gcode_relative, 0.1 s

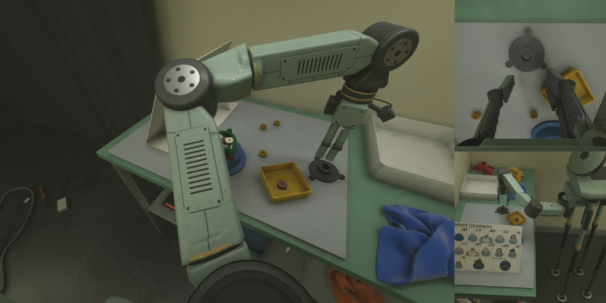R 664 -128 119, 0 1 -100, -99 14 0, 53. Base. Head 18 45. Camera 233 25 460, 67 22 -71, 31 -95 0

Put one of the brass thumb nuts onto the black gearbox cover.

G91 G1 X0.1 Y-6.8 Z-10.8
